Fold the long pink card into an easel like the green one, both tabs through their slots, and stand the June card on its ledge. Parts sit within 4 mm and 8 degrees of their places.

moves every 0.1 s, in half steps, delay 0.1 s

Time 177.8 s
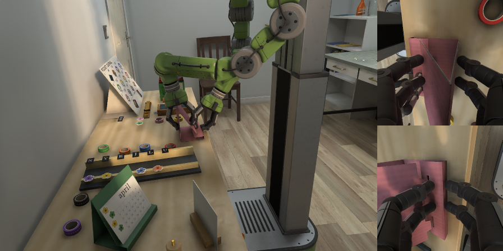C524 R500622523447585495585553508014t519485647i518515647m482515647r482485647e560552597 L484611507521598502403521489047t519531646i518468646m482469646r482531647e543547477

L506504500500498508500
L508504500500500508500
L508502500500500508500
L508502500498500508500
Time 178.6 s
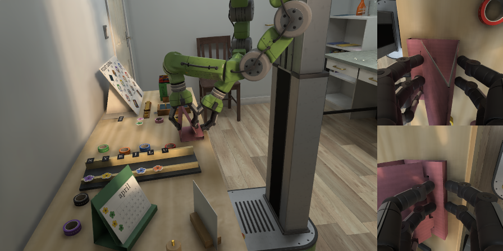C524 R500622523447585495585553508014t519485647i518515647m482515647r482486646e560552597 L485612507510599501401510488047t519531646i518468646m482469646r482531647e549549475

Lr500499500
hold
hold
hold
Rr500501500
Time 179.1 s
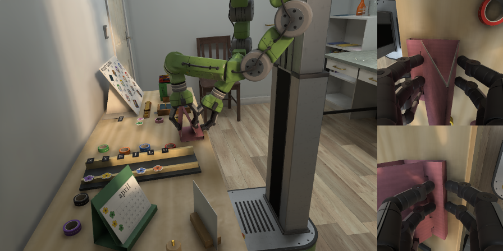C524 R500622523447585495585553508014t519485647i518515647m482514647r482485646e560552597 L485612507510600501401510488047t519531646i518468646m482469646r482531647e549549475

Rm500499499 L500502500
R498498500 L500504500500500502500
hold
Lm500500501
R500500498
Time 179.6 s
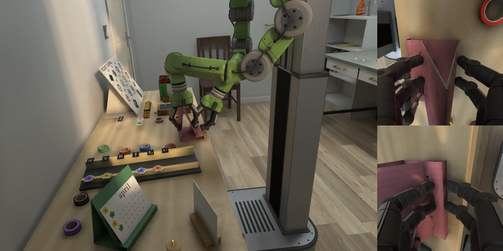C524 R500622524447585495585553508014t519485647i518515647m482515647r482486646e560552597 L485613507509600501401509488047t519531646i518468646m482469646r482531647e550549474

Li500501500
Lr500500501
hold
hold
Rr500500501 L502500500500500502500r500499499
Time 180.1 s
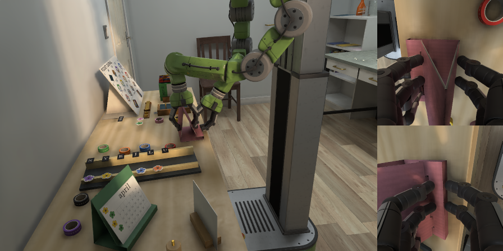C524 R499622523447585495585553508014t519485647i518515647m482515646r482486646e560552596 L485613507509600501401509488047t519531646i518469646m482468647r482532647e550549474

L502500500500500504500
L504500500500500506500
L506500500500500508500
Rr500499500 L506502500498500510500
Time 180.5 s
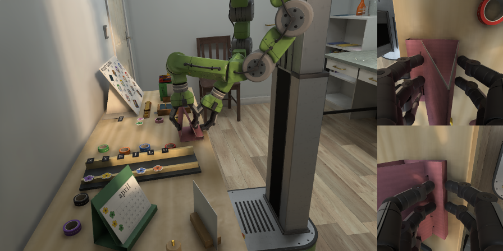C524 R499622523447585495585553508014t519485647i518515647m482514646r482486647e560552596 L486613507505600500401505488047t519531646i518469646m482468647r482532647e552550474

Rr500499499 L506502500498500510500
L506502500500500508500
Rm500499500r500500499 L504502500500500504500
L502502500500500502500t500499501r500498500
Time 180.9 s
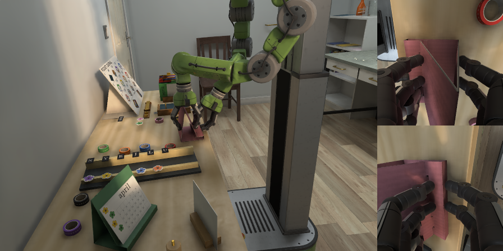C524 R499622523447585495585553508014t519485647i518515647m482515646r482485646e560552596 L486613507500600500401500488047t519532646i518469646m482468647r482532647e555550472

hold
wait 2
Rm500498500 L500498500r500497500
L500494500500500498500i500500501
L498492498500498494500t500498499
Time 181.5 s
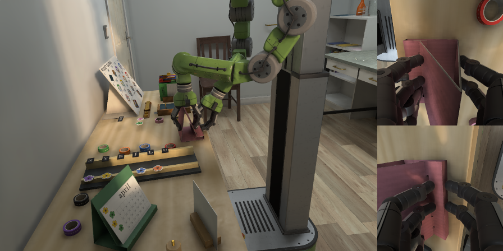C524 R499622523447585495585553508014t519485647i518515647m482515647r482485646e560552596 L486613507499600500401499488047t519532647i518469646m482468647r482532647e555550472

L496492498502498494500r500497499
L496492500502500494500t500499499
Rm500501500 L498494500500500496500i500501499
Rr500500501
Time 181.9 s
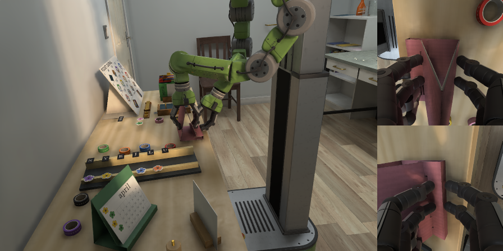C524 R499622523447585495584553508014t519485647i518515647m482513647r482485646e560552596 L486612507504600500401504487047t519530646i518468647m482468647r482530646e552549473

Lt500501500m500501499
Rr500501501 Lr500500501
Rr500501500 Lr500501500
Lt500503500i500497500m500497500r500503500
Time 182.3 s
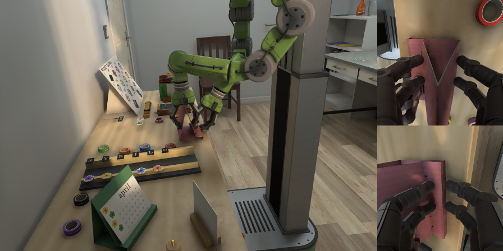C524 R499622523447585495584553508014t519485647i518515647m482514647r482485647e560552596 L485612507504600500401504487047t519531646i518469646m482469646r482530647e552549473

Lt500506500i500494500m500494500r500506499
L502502500r500506500
L502504500
L502506500500502502500
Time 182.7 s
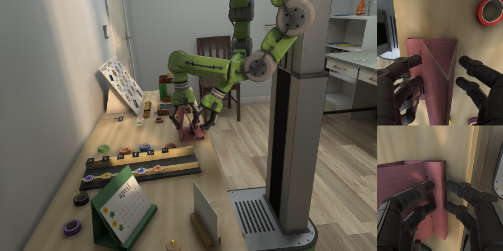C524 R499622523447585495585553508014t519485647i518515647m482514647r482486647e560552596 L485612507504600500401504487055t519536646i518464646m482465646r482535646e552549473

L502504500
hold
L500484500
L498466500
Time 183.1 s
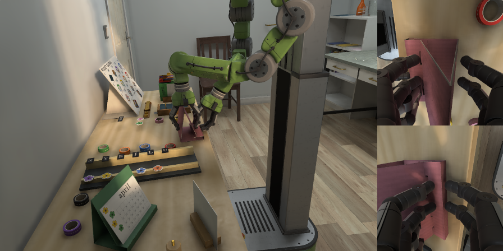C524 R499622523447585495585553508014t519485647i518515647m482514647r482486647e560552596 L486613507503600500401503488058t519537646i518463646m482463646r482536646e553550473

L496450500
L496442498500500498500
L496422498500500500500
L496402496500500504500t500497500i500503500m500503500r500497500
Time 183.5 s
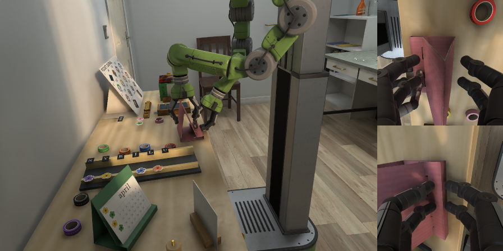C524 R499622523447585495585553508014t519485647i518515647m482514647r482486647e560552596 L485604507503600500401503488058t519537646i518463646m482463646r482536646e552547474

L494396482498500506500t500492500i500508500m500508500r500492500
L488404462498498506500t500488500i500512500m500512500r500488500
L479436430498496506500t500488500i500512500m500512500r500488500
L469470404498496506500t500488500i500512500m500511500r500488500
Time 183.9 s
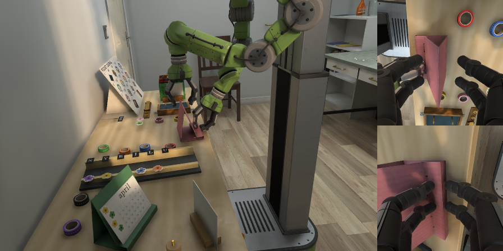C524 R499622523447585495584553508014t519485647i518515647m482514647r482486647e560552596 L482582502499600500401499487041t519528646i518471647m482471646r482528647e552539473

L465490388498496506500t500498500i500503500m500503500r500497500
L465496384498496506500t500497499i500505499m500505499r500494499
L465496384496496506500t500497500i500503500m500503500r500497500
L465494386496496506500t500497499i500503499r500496499
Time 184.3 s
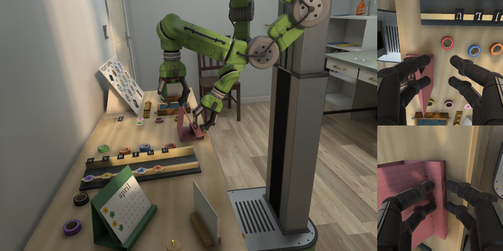C524 R499622523447585495585553508014t519485647i518515647m482514647r482486647e560552596 L475579479495600500401495484027t519521646i518479646m482478646r482521646e552538472

L467494386496496508500t500497500i500504499m500503499r500496499
L469496384496496508500t500501500i500499500m500499500r500501500
L475500382498496506500t500498500i500504499m500504499r500496499
L483500380498494504500t500500501i500500501m500500501r500501501
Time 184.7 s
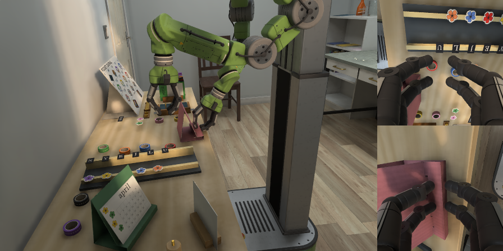C524 R499622523447585495585553508014t519485647i518515647m482514647r482486647e560552596 L469578459491600499402490482021t519518646i518482645m482481646r482517646e548538470

L493504380498494504500t500499500i500501500m500501500r500498500
L501506382498494502500t500498500i500503500m500503500r500497500
L509508382498494500500t500500501i500500501m500500501r500501501
L519510382498494500500t500501501
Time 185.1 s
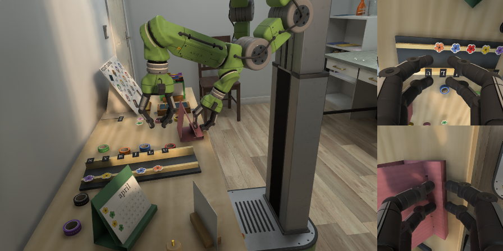C524 R499622523447585495585553508014t519485647i518515647m482514647r482486647e560552596 L467579432489599498403489478018t519517646i518483646m482483646r482515646e540537463

L529514384498494498500
L535516388498494498500
L539518390500492496500r500501500
L543518390500492496500
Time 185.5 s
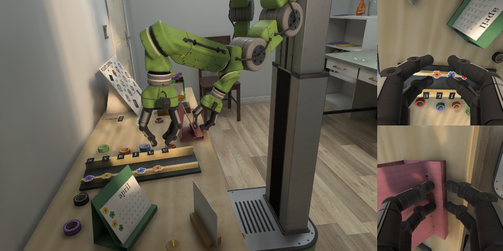C524 R499622523447585495585553508014t519485647i518515647m482514647r482486647e560552596 L472582408490599498404490474020t519518647i518482647m482482647r482518647e537536455

L545518391500492494500e487486448
L545518391498494496500e487484446
L543516394498494496500
L543516400500494496500
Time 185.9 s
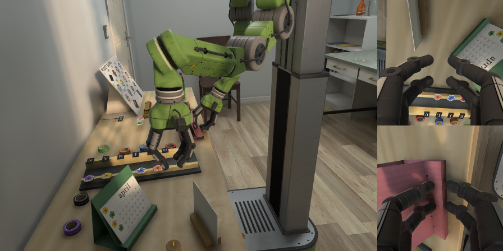C524 R499622523447585495585553508014t519485647i518515647m482515647r482486647e560551596 L481586385494600499405494469020t519518647i518482647m482482647r482518647e534533443

L535512416500494496500
L525508440
L514504470498498498500
hold
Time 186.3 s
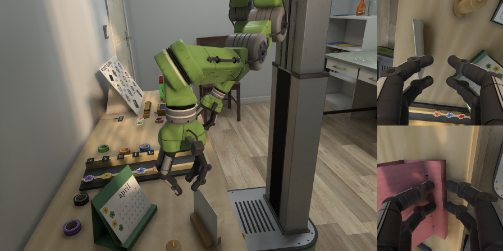C524 R499622523447585495585553508014t519485647i518515647m482515647r482486647e560551596 L487589369496600500406496465020t519518647i518482647m482482647r482518647e532531434

hold
hold
hold
hold
